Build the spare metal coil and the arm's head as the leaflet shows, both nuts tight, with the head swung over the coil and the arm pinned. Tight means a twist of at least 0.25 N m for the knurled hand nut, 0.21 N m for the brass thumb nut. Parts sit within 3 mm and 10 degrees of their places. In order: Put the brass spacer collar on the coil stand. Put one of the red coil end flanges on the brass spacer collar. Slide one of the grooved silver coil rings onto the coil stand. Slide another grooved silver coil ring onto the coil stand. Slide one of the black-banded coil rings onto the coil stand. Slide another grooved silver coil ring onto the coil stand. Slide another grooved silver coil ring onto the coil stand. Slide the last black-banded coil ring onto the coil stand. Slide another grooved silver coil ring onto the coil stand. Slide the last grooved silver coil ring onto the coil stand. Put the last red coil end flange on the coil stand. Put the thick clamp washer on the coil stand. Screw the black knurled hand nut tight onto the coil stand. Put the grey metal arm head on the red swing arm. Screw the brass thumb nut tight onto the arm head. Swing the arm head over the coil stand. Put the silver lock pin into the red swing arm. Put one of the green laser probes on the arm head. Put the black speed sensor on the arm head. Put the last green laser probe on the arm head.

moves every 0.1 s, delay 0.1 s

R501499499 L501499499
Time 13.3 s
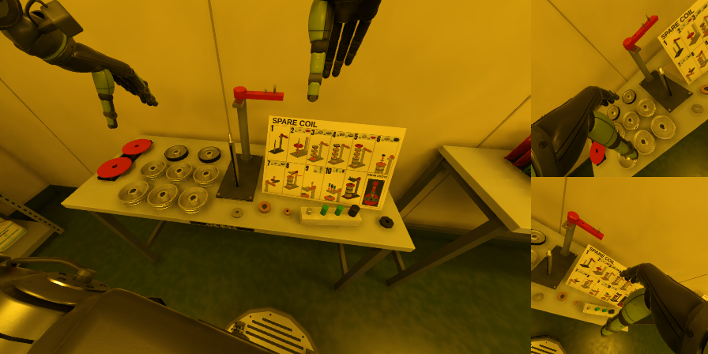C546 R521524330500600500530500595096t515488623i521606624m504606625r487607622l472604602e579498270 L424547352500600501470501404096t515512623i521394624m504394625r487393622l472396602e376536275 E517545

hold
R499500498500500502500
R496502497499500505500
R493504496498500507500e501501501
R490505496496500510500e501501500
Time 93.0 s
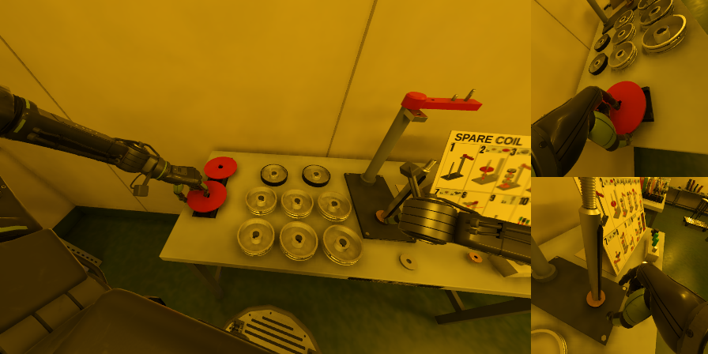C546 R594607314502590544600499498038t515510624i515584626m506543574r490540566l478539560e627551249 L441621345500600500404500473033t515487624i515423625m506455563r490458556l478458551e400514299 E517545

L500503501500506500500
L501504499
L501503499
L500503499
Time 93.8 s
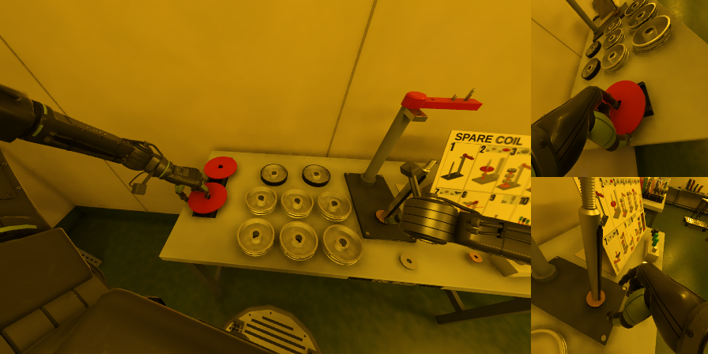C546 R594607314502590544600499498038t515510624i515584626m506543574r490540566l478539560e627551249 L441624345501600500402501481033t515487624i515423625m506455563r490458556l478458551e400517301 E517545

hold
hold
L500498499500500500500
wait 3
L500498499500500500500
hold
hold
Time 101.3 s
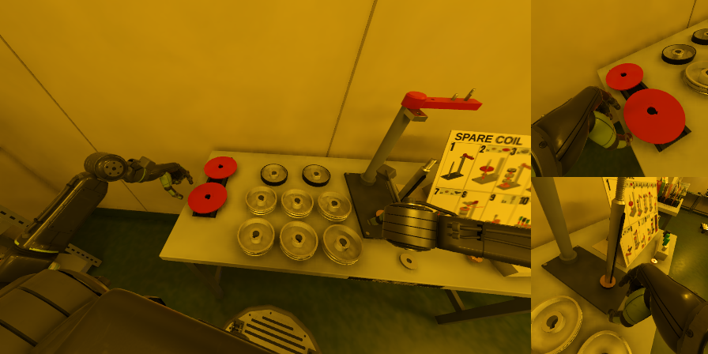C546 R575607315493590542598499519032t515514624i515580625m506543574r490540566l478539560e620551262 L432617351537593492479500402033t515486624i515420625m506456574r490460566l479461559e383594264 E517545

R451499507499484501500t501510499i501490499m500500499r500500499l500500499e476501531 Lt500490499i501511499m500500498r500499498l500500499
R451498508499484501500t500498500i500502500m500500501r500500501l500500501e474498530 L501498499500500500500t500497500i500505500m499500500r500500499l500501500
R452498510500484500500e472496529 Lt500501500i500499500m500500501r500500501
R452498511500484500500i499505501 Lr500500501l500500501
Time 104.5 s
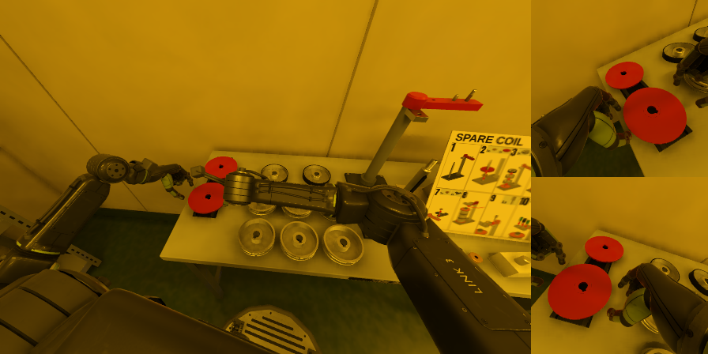C546 R470617344463593507520500598029t515516624i515577626m506543575r490540566l479539560e558571295 L432617351537593492480500402029t515484624i515423625m506456575r490460566l479461560e383594263 E517545

hold
R499507501 L500506502
R498515503 L499512503
R497517504e493516496 L500513502
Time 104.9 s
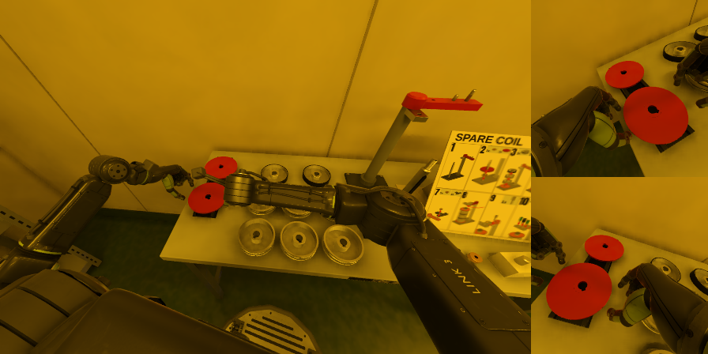C546 R470620344463593507520500598029t515516624i515578626m506543575r490540566l479539560e557573295 L432620352537593492480500402029t515484624i515423625m506456575r490460566l479461560e383595263 E517545

R498514503e494521494 L501511501
R498512501e495515495 L502509500
R499510500 L503507499
R499505499
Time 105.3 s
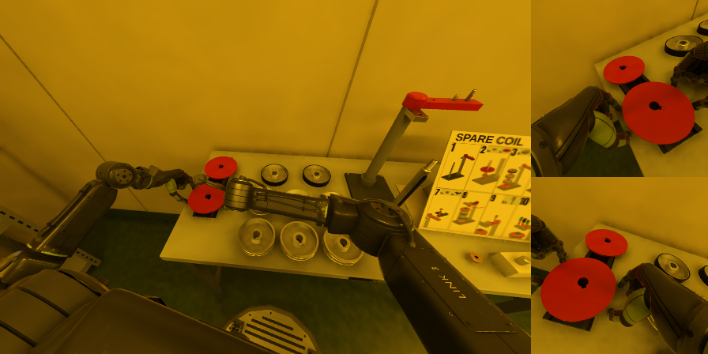C546 R469626346463593508520500598029t515516624i515577626m506543575r490540566l479539560e555579293 L432625352537593492480500402029t515484624i515423625m506456575r490460566l479461560e384597263 E517545

R500504498
Rt499500500
hold
R500504499
R498503499 L503499499
R496502500 L506498499
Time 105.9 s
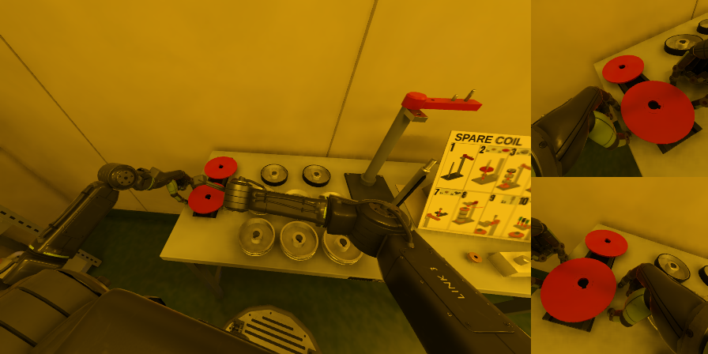C545 R468626346463593508520500598029t515517624i515577626m506543575r490540566l479539560e555579294 L433625352537593492480500402029t515484624i515423625m506456575r490460566l479461560e384597263 E517545

R495501500 L508497499
R495500500i500500499 L507497499
R495499500 L505498499
R496497500t502500501 L503497499
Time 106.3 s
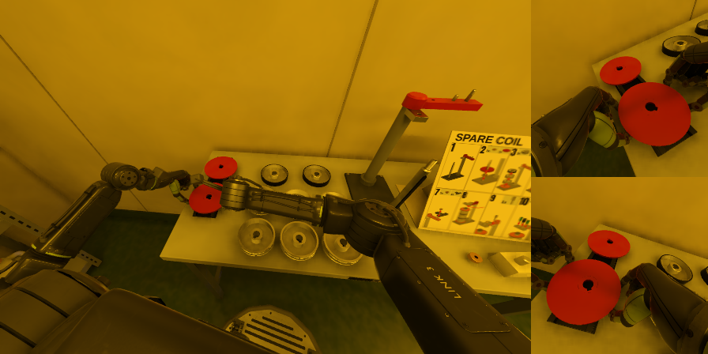C546 R466625346464593507520500598029t512516624i515577625m506543575r490540566l479539560e553579293 L435625352536593492480500402030t514484624i515422625m506456575r490460566l479461560e385597263 E517545

R497490499 L502490499t501500501
R498482499t505500501i501500501 L503483498
R501477498501501501500 L506479498500501500500t502499501
R507476497t506502500 L510477498500502500500t503499500
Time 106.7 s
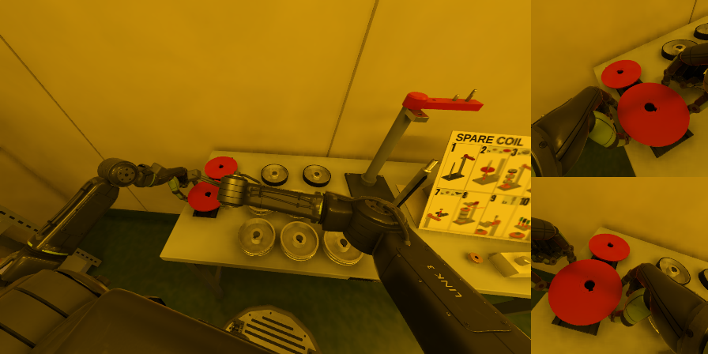C546 R466620346464593508521500598031t512515625i515578625m506543575r490540566l479539560e553577294 L436619352536593492480500402030t513484625i514422625m506456575r490460566l479461560e384595265 E517545

R518474494500502501500t507502500e516487504 L522474497500503500500i501502500
R528471492500504500500t506503500e524485503 L533472496500504500500t504499500
R535471491500505500500t506503500e530480502 L540471496500505500500
R538472490500505501500t506503500i500499500e534474501 L543472495500506499500i501503500
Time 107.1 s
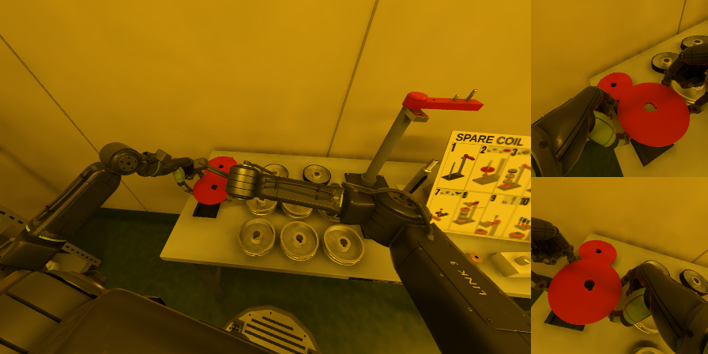C546 R478609343464593510526500597031t513515625i515578626m506543575r490540566l479539560e564570295 L448608351535593490474500403030t514484625i514422625m506456575r490460566l479461560e382588274 E517545

R539473489500505500500t507503500e532476499 L544474495500506499500t504498500
R539473489499505500500i500498500 L545474495500505499500t504498500
R539474490499505500500 L545474494500505500500t504498500
R539474490500505500500t507504499 L545475494500506500500i502503500
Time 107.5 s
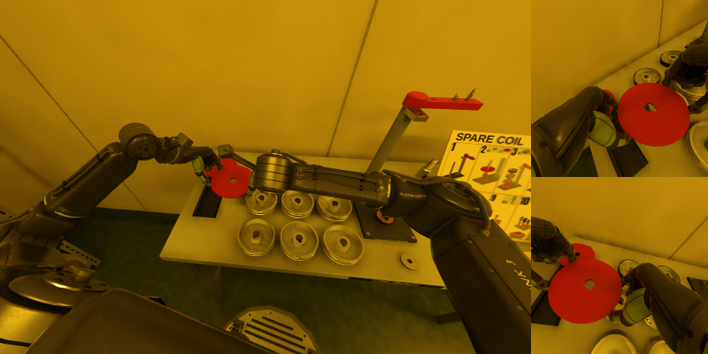C546 R495598339465593512533500594030t514515625i515578626m506543575r490540566l479539560e579563293 L466597349534593487467499406030t514484625i514422625m506456575r490460566l479461560e387584289 E517545

R539475489500505500500 L546476494500506499500i502504500
R539475490500506500500e531485488 L546476494500505499500t505498499
R540475490500506500500 L547475493501506499500
R540475490500505500500 L547476493501506500500
